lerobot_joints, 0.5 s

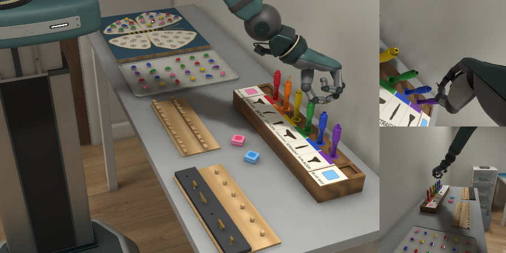R joints -61 62 80 -11 -30, 418 626 153, 40 9 -91, 10 99 14, 0, tips 18 38 107, 19 52 108, 7 45 63. Torso joints 776. Base. Camera 1246 5 747, -79 28 -55, 34 94 -1
{"j1.pos": -60.5, "j2.pos": 61.5, "j3.pos": 79.9, "j4.pos": -11.1, "j5.pos": -30.0, "grip.pos": 0, "thumb_x.pos": 17.7, "thumb_y.pos": 38.2, "thumb_z.pos": 106.6, "index_x.pos": 19.1, "index_y.pos": 52.4, "index_z.pos": 108.1, "middle_x.pos": 6.6, "middle_y.pos": 44.7, "middle_z.pos": 63.0, "t1.pos": 775.7, "forward.pos": 0.0, "left.pos": 0.0, "turn_left.pos": 0.0}

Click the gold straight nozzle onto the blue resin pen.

{"j1.pos": -61.8, "j2.pos": 64.1, "j3.pos": 89.3, "j4.pos": -42.2, "j5.pos": -55.5, "grip.pos": 0, "thumb_x.pos": 17.9, "thumb_y.pos": 43.6, "thumb_z.pos": 104.1, "index_x.pos": 20.1, "index_y.pos": 47.1, "index_z.pos": 104.8, "middle_x.pos": 6.6, "middle_y.pos": 44.8, "middle_z.pos": 63.6, "t1.pos": 775.7, "forward.pos": 0.1, "left.pos": 0.0, "turn_left.pos": 0.0}
